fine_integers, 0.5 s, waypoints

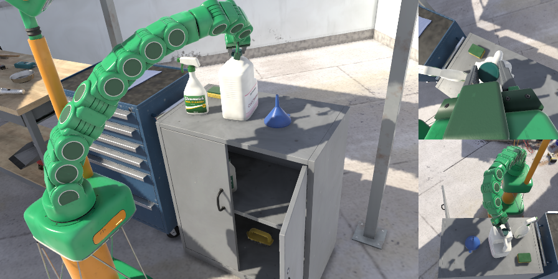R 293 788 1186, -43 57 -70, 79 61 0, 46. Camera 1056 -484 1693, -51 67 -53, 83 54 -11
29332,78791,118583,-10557,-21430,-4485,4612

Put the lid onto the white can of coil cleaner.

29536,78910,117847,-16016,-18699,-6639,3616
